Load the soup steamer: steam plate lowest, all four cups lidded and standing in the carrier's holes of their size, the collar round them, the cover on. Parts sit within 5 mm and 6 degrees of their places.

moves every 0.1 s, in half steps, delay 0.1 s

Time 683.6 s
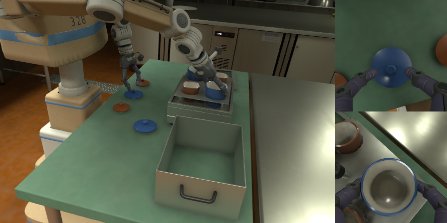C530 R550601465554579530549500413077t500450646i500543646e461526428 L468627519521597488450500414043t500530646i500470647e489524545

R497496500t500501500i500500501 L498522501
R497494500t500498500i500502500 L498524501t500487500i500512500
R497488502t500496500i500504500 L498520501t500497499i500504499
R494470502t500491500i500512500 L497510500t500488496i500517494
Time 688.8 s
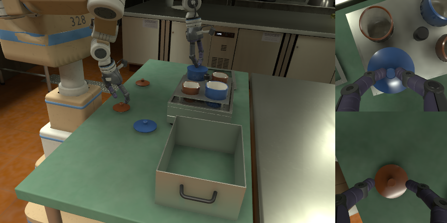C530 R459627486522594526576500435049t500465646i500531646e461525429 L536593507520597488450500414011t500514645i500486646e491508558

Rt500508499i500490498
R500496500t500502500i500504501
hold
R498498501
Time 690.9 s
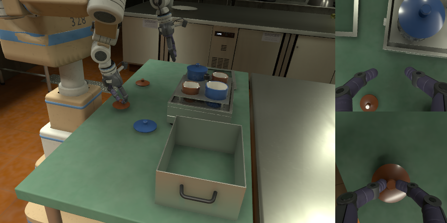C530 R459627486522594526576500435011t500486644i500513645e461526429 L511592526530595498494500400043t500530646i500470646e491501574

R534408493500506500500t500515494i500477489 L449508535502460496500e487482472
R549414489500506500500t500518491i500473486 L451508531500462497500e485482469
R565422487500506500500t500521490i500470484 L451510531502462496500e486484463
R575434485500506500500t500524488i500467481 L453514531502462496500e490496463
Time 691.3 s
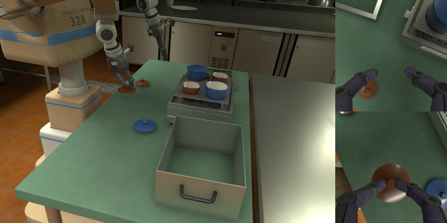C530 R469607484523594525574500432012t500485645i500513645e455505423 L499595534534594508525499403043t500530646i500470646e487495566

R584442483500508500500t500525487i500466479 L453516531502462496500e493506463
R591452483500508500500 L453520531503462498500e488502457
R593462482499508498500t500524487 L453524531503462498500e486504453
R595466481499508498500 L453530531502462496500e493516456
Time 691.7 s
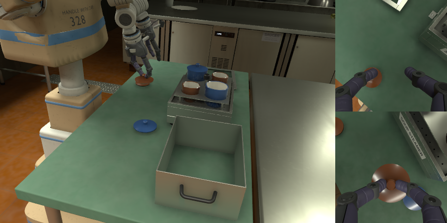C530 R485597481524594524570501429011t500485645i500513645e452501420 L490599541533593518548500412043t500530646i500470646e485495560

R592470480500506500500 L457536529502462496500
R595470481499506498500 L458546528505462496500
R595474481499506498500 L464554526505462496500
R593482482500506497500 L469566522503462498500
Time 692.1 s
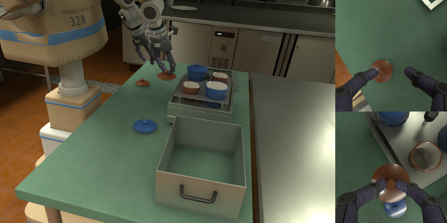C530 R509589476525594522566500425011t500485645i500513645e454502426 L480609548528591530573500432043t500530646i500470646e485505547

R587492484500506497500 L476574518503466498500e520584480
R565510487 L483570510502478499500e515580487
R537524493 L491554504500490500500
R513516498 L495528504
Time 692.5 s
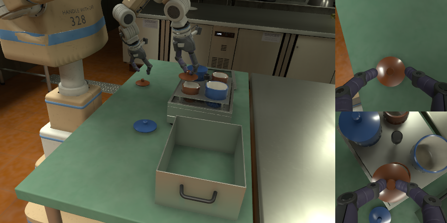C530 R525589472525594522564501423011t500485645i500513645e457507433 L476623551522590537586500448043t500530646i500470646e487519543

R502504499 L496508501
Rt500522489i500468482
Rt500516493i500476488
Rt500510497i500485494
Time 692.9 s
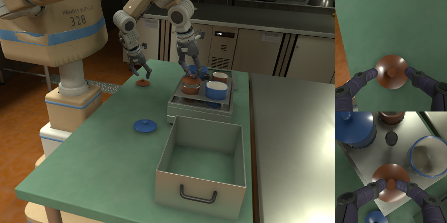C530 R527592472526594522564500423011t500485645i500513645e458509434 L475627551522590538586500450043t500530646i500470646e487523543

hold
Rt500511496 L500496500
Rt500511495
hold
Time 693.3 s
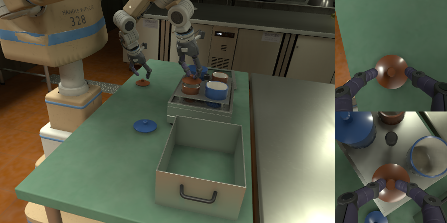C530 R527592472526594522564500423013t500484646i500513645e458509434 L476627551522590538586500450043t500530646i500470646e488523543

Ri500486494 L498498501
hold
hold
R497502500
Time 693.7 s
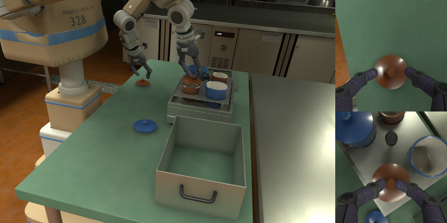C530 R527592472526594522564500423012t500485645i500514645e458509434 L476627551522590538586500450043t500530646i500470646e488523543

R497506500
R497508500501500502500
R497508500
R497510500
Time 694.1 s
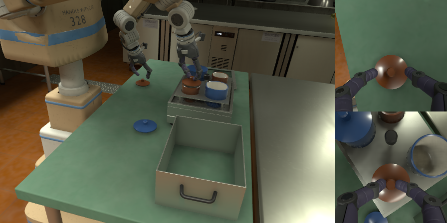C530 R527594472526594522564501423012t500485645i500514645e459510434 L476627551522590538586500450043t500530646i500470646e488523543

R496512501
hold
R497500500
hold
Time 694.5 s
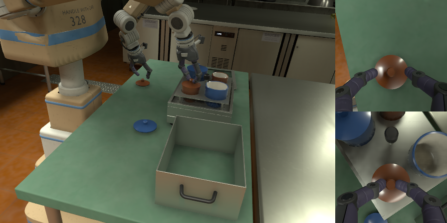C530 R527596472526594522564501423012t500485645i500514645e459512434 L476627551522590538586500450043t500530646i500470646e488523543

hold
hold
hold
R496498501
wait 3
Rt500505498i500492497 L498510501t500489500i500511500
R497496500t500500501i500499500 L498522501
R497494500t500498500i500502500 L497524500t500489500i500511500
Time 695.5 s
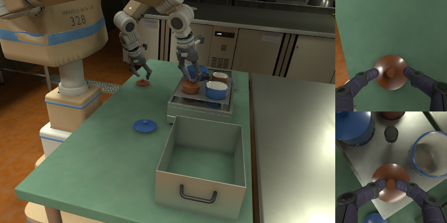C530 R527596472526594522564501423014t500484646i500514645e459512434 L476629551522590538586500450029t500522646i500477646e488525543

R494490499t500496500i500504500 L497520500t500495500i500505500
R482482496t500490499i500511500 L497510500t500493498i500510497
R466476487500502500500t500487500i500514501 Lt500496500i500504500
R438488473503510498500t500491500 Lt500496501
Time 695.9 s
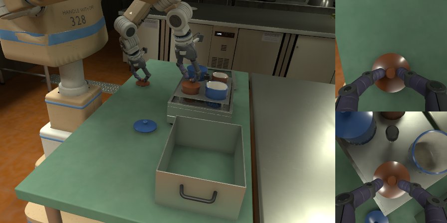C530 R524593470526594522563501423033t500474646i500523646e457508430 L476632551522590538586500450015t500516645i500484646e488528542

R413504462507518493500 Lt500494498i500509497
R399512457508524487500t500499500e454490395 Lt500484492i500524488
R398518458508528484500e453496411 L497498502t500477487i500535480
R404530463508528484500 L497486502t500479489i500532482
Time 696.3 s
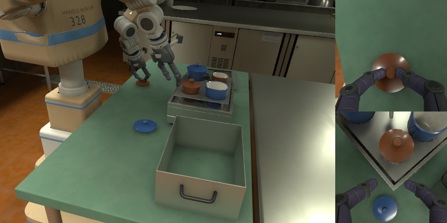C530 R507595462537590522551500414043t500470646i500529646e450505413 L476632551522590538586500450012t500514645i500485645e488528542

R409542467508530484500 L500470503t500483492i500526487
R423562472507530485500 L503444500500506500500t500490496i500517494
R438578479505530484500e508590474 L506420498502512499500t500489495i500518493
R460588489504526485500e511616482 L516404491502518499500t500486494i500522491
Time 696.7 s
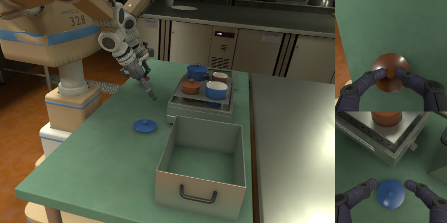C530 R488609454554583516527501404043t500470646i500530647e445518398 L476621550524590537584500446012t500514645i500485646e487518544

R476590495502522486500e504626485 L525398487500526500500t500484493i500525488
R489576498500514490500e491604487 L538400480500532500500t500482491i500528486e481402541
R496554501e487566489 L547408473500534500500t500480490i500530484e465402537
R498528501e491532494 L557420466500536500500t500479489i500532482e468418538
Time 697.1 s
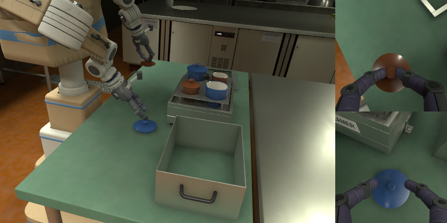C530 R485626453560579511517500401043t500470646i500530647e444539396 L485600545532590530570500428011t500514645i500486646e482496552

Re496510498 L566432462500538500500i500531483e479446540
L571444461500538500500i500530484
R501496502500500500500 L572454463500536500500t500480490
L574462459502538499500
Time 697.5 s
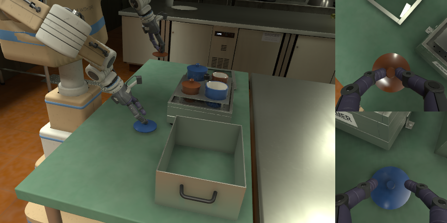C530 R485627453561579511517500401043t500470646i500530647e444540395 L500587536538590520547500412011t500514645i500486646e479487560

L577468456500538497500
L577472456499538498500
L577478456499540498500
L579482455499540498500
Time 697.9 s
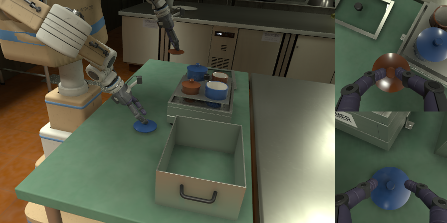C530 R485627453561579511517500401043t500470646i500530647e444540395 L516582527542590511524500403011t500514645i500486646e480487563

L580484454499538498500
L585486451499538498500t500481490i500529484
L587490449499538498500
L590496447499536498500e529556479
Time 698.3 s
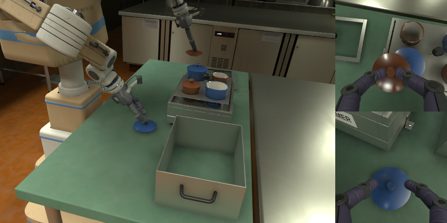C530 R485627453561579511517500401043t500470646i500530647e444540396 L535579516543590498495500400011t500514645i500486646e483490562

L590508447499536498500e534576468
L585528453499532498500e526586454
L574542456499526498500e514596441
L549554469499518498500e508590450
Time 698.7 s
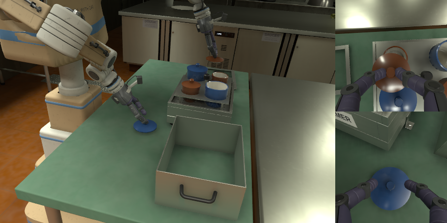C530 R485627453561579511517500401043t500470646i500530647e444540396 L554583504541590488471500404011t500514645i500486646e488504555

L521554485e505568469
L504534495t500480490i500530484
L497512500499502498500
Lt500485493i500523489
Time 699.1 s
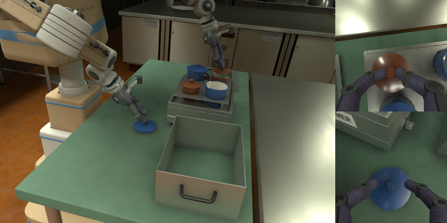C530 R485627453561579511517500401043t500470646i500530647e444540395 L560592501540590485465500406011t500514645i500486646e489518547

L495498504499500498500t500492497i500514495
Li500513495
hold
hold
hold
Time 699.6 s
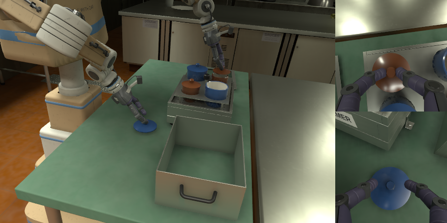C530 R485627453561579511517500401043t500470646i500530647e444540395 L560592500541590485465500406013t500515646i500486646e490518548

R498496504 L495498506
R499496506 L493498507
L493496507
hold
hold
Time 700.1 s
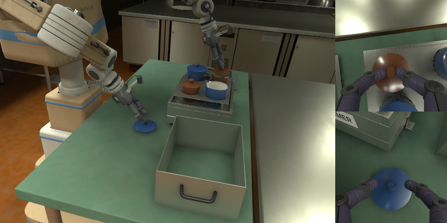C530 R485627453561579511517500401043t500470646i500530647e444540396 L559592501541590485465500406013t500515646i500486646e490517549

hold
L495502504
L495506504499500498500
L495508504498500497500
L495510504
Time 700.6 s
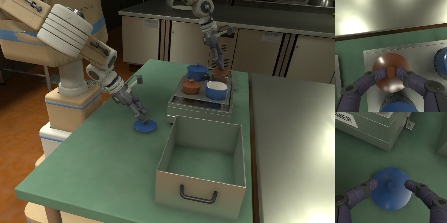C530 R485627453561579511517500401043t500470646i500530647e444540396 L559593501541590484465500406013t500515646i500486646e490517550

L495512504499500498500
L495512504
L495506504
hold
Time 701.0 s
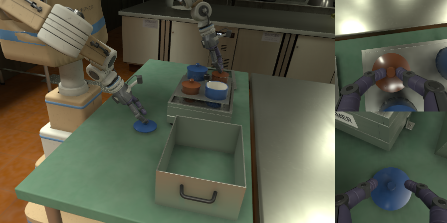C530 R485627453561579511517500401043t500470646i500530647e444540396 L559596501543589484465499406013t500515646i500486646e491518551

hold
R498510501t500511500i500488500 Lt500496499i500506498
R498522501 L496496505t500500499i500501500
R498524501t500512500i500488500 L498494504t500502500i500498500
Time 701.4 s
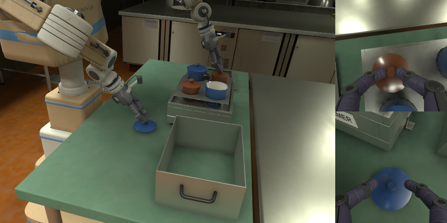C530 R485629453561579510517500401033t500475646i500525647e443542396 L559596501543589484465499406013t500515646i500485646e491519551

R498518501t500502500i500496499 L497488502t500504500i500496500
R498510501t500511496i500484494 L495470504t500510500i500489500
Rt500504500i500495500 L495450504500502500500t500514500i500487500
R497500502t500500501i500501501 L497444502501512502500t500510500
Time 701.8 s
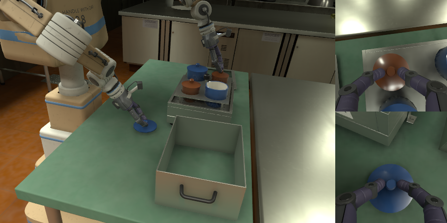C530 R485632453561579511517500401016t500483645i500515645e443544395 L559593501543589484465500406023t500520646i500481646e491517552

Rt500508497i500489496 L498452504504520505500i500494500
Rt500518491i500474486 L498472504502514503500
R498500501t500524487i500465479
R497490502 L495496504
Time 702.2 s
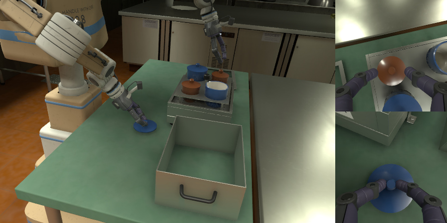C530 R485632453561579511517500401012t500485645i500514645e443544395 L559584501539590481456500410043t500530646i500471646e490512552

R497476502t500524487i500465479
R498452504t500519491i500472485
R500430503t500513495i500480492 L498498504
R500410503t500512495i500481492
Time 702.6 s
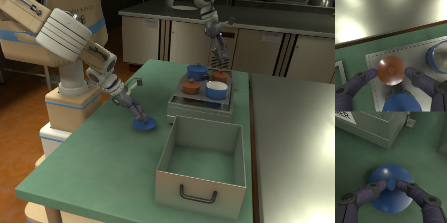C530 R485627453561579511517500401011t500486645i500513645e443541395 L559584501539590481456500410043t500530646i500470646e490511552

R501398502t500515494i500477489e520400525
R507394503t500518492i500473486
R514394505t500521490i500470483
R527398507t500523488i500467481
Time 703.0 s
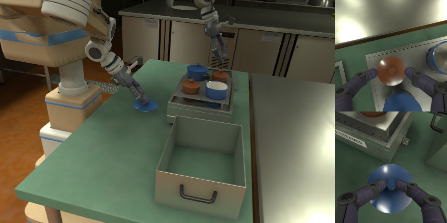C530 R486607453561579511517501402012t500485645i500513645e446522399 L559584501539590481456500410043t500530646i500470646e490512552

R543408511i500466480
R561426515i500467480
R578440520i500468481
R590458521e516490528
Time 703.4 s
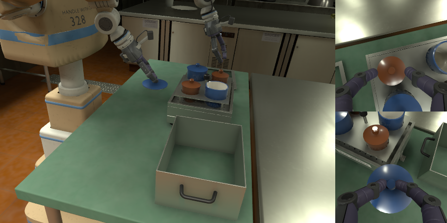C530 R495588455560579510517500401011t500485645i500513645e444507402 L559584501539590481456500410043t500530646i500470646e490512552

R594478521e526504536
R595492522e532516541
R595500522
R597504521
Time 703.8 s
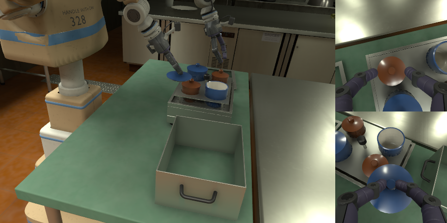C530 R516583460560579510517500401011t500486645i500513645e449506409 L559584501539590481456500410043t500530646i500470646e490512552

R596508520
R594510521
R588510520
R567516513
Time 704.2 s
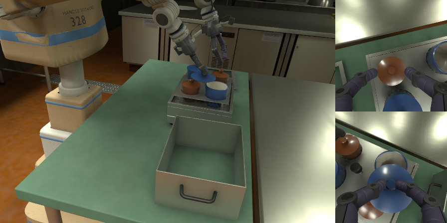C530 R538585464560580511517500401011t500486645i500513645e457512422 L559584501539590481456500410043t500530646i500470646e490512552

R543520508
R521514505
hold
hold
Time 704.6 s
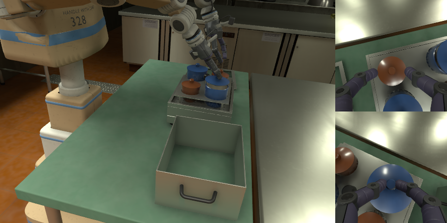C530 R549588466560579511517500401011t500486645i500513645e460518432 L559584501539590481456500410043t500530646i500470646e490512552

hold
hold
R497498500
L494498502
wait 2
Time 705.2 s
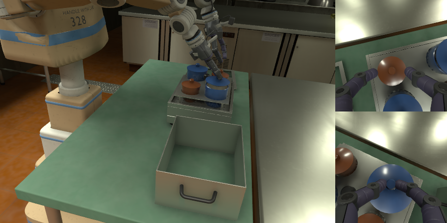C530 R549589466561579511517500401011t500486645i500513645e460518432 L559584501539590481456500410043t500530646i500470646e490512552

hold
R497502500 L496498501
R497506500
R497506500
R494506499499500498500
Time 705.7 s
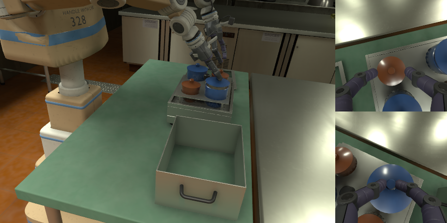C530 R550590466561579511517500401011t500486645i500513645e461519432 L559584501539590481456500410043t500530646i500470646e490512552

R494510499
R497512500
R497506500
R496500501
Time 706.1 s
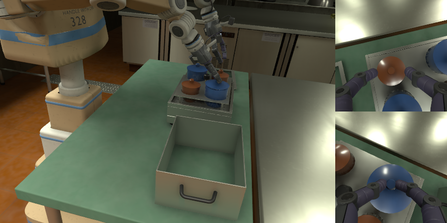C530 R550593466561579510517499401011t500486645i500513645e461520432 L559584501539590481456500410043t500530646i500470646e490512552

hold
hold
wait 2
R494498499
hold
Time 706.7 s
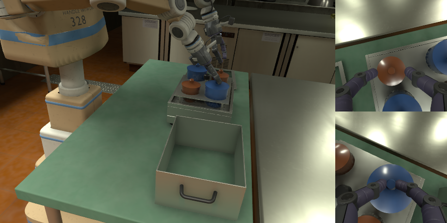C530 R549593466561579510517500401011t500486645i500513645e461521432 L559584501539590481456500410043t500530646i500470646e490512552

hold
hold
R497496500t500511495i500482492 L500494520t500504500i500496500
Rt500499500i500499500 L501494536496500495500
R496494501t500498500i500502500 L500494530492500486500t500503500
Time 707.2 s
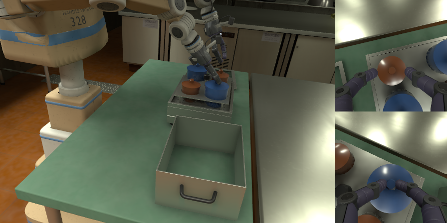C530 R549593466561579510517500401011t500485645i500513645e461521431 L559584502539590481456500410045t500531646i500470646e490511553

R496488501t500497500i500504500 L495494516490498475500
R495472494t500490500i500511500 L490494497486498471500
R493460480t500486500i500515500 L488494479484500467500
R486466446500504500500t500490501i500512501 L482494461484500467500
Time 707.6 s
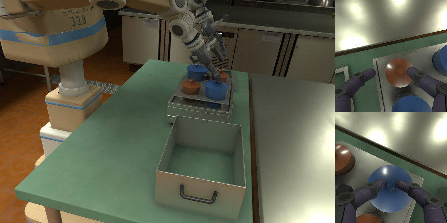C530 R549590465561579510517499401022t500480645i500518646e460519431 L560583506553581475457500410050t500534646i500467646e493508567

R476482416500506500500 L478494446485498469500
R474496400500506497500 L476496429486498471500
R475508397500508497500 L472496417488500474500
R475514397500510497500 L470496411493500483500
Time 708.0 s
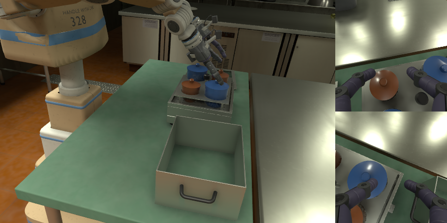C530 R546586450562578508513499401043t500470646i500529646e456515417 L556582494570563467457500409051t500534646i500467646e494511565

R474516400500510497500 L473496416497500492500
R475516404500508497500 L477498435
R476518406500508497500 L483500456
R478522412500508497500 L490500480
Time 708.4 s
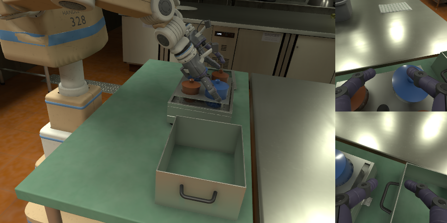C530 R541590426564576504506500400043t500470646i500530647e448517402 L551582476575556465457500409051t500534646i500467646e490515550

R478528419500506497500
R484532445500504500500
R489532468
R495518489
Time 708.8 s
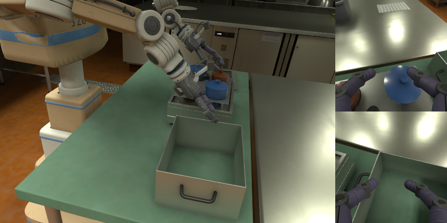C530 R537597409565576501502500400043t500470646i500530647e441522393 L550582473575556465457500410051t500534646i500467646e488516547

R497504500
R498496501499500498500
hold
hold
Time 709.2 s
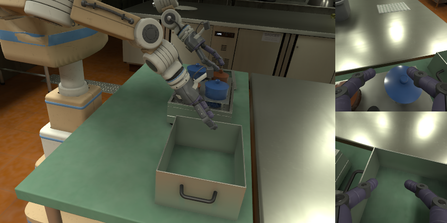C530 R536600407566576501501500400043t500470646i500530647e441523392 L550582473575556465457500410051t500534646i500467646e489516547

hold
R498496504
R499496506 L500496503
R500494507 L502496503
hold
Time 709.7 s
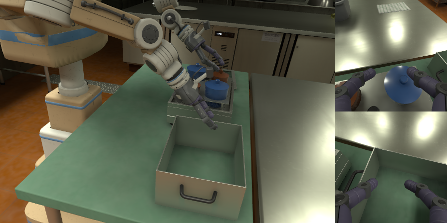C530 R536600407566575501502500400043t500470646i500530647e441523392 L550582473575556465457500410051t500534646i500467646e488516547

hold
R497496502
hold
B500498500
B500489500
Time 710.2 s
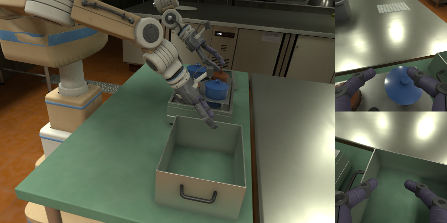C530 R536599408566575501501500400043t500470646i500530647e441523393 L550582473575556465457500410051t500534646i500467646e489516547

B500476500
B499463501
B499452501
B499446500
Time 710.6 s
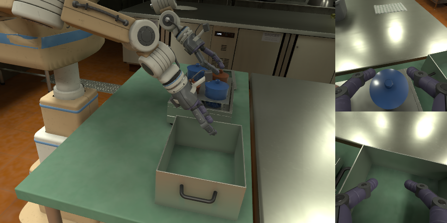C530 R534599396566575501502500400043t500470646i500530647e438523383 L547582462575556465457500410051t500534646i500467646e486517537

B499442500
B499444500
B499447500
B499455500
